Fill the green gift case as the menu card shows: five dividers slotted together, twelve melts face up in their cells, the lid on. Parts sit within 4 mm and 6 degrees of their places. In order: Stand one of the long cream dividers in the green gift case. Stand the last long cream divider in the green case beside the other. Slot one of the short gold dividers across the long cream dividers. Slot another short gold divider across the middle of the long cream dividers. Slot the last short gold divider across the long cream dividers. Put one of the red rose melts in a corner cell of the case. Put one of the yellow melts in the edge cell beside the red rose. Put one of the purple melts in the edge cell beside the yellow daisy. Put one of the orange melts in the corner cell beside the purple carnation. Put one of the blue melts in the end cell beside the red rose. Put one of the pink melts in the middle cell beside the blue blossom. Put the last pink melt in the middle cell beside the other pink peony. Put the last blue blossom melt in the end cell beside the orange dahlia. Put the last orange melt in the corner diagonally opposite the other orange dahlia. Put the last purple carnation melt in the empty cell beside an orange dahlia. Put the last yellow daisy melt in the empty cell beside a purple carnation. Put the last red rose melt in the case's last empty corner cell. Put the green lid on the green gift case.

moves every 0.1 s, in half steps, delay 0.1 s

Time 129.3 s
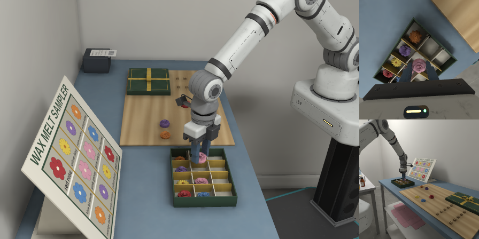C531 R523665473500600500566499575035e585553519

hold
R500502500
hold
hold
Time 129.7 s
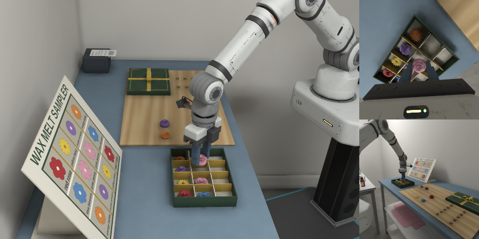C531 R523666472500600500566500575035e584553518

hold
R502506501
R500512500500500503500
R500514500
R500512500
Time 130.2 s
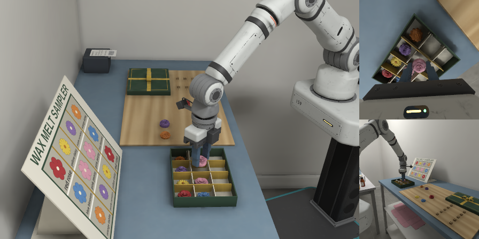C531 R523667472500600500566500575035e584554518

R500510500
R500508500
R500504500
R500502500500500500510
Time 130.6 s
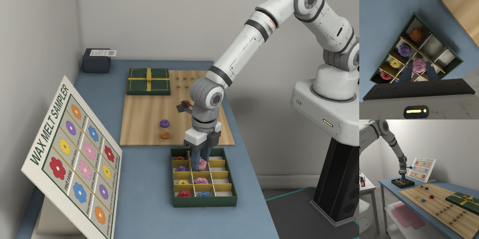C531 R523669472499600500566500575035e584555517

R500502500500500500503
R500500500
hold
hold
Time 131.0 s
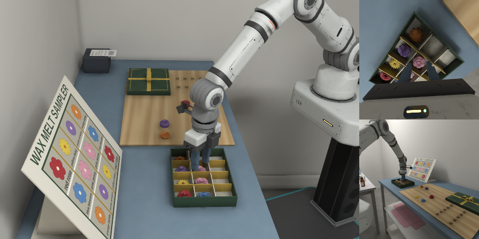C531 R523670472499600500566500575038e584555517

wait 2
R502490501
R502478504
R503474521
R506478542500500500510
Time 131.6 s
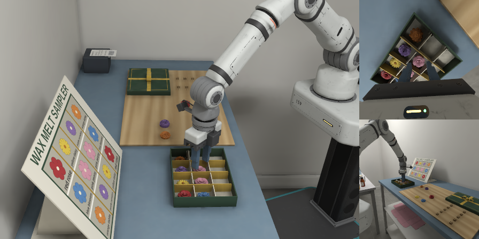C531 R523668472499600500566500575038e584554517

R510482566498504499500
R513488581498508499500
R517494595500508500500
R517498604501508498500
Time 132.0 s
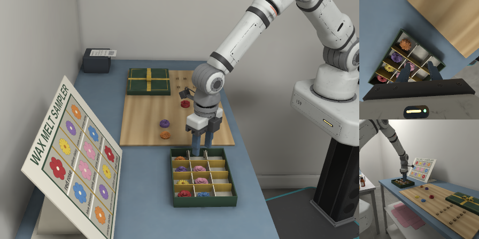C531 R525664485500600499568501573048e586546525

R518498609501508498500
R516498611500508500500
R518500609500508500500
R518500609501508498500
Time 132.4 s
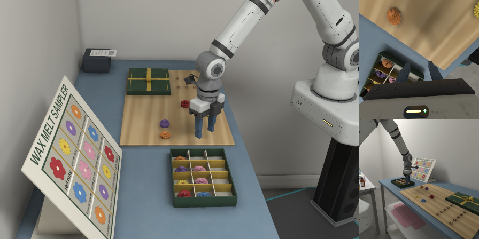C531 R528664508500600499572501569048e588539537

R518500609503508500500
R516498608502508501500
R519500608500508500500
R518500609501508498500
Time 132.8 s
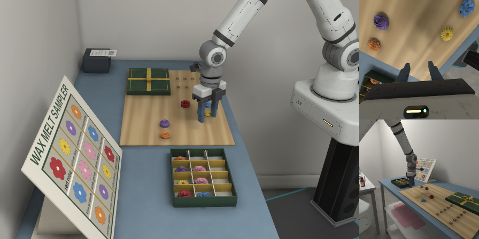C531 R531664532499600500576501565048e590533549

R516502608501508498500
R516502605500508500500
R514504593500508500500
R512506576503506500500
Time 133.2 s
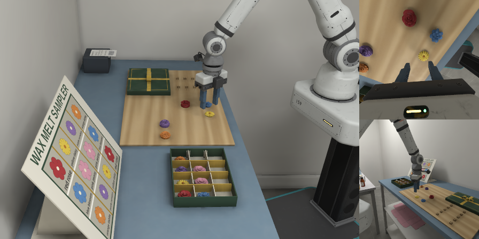C531 R535664555500600499580501560048e591531561

R507508553503506500500
R506508536
R503508521500504500500
R502508510
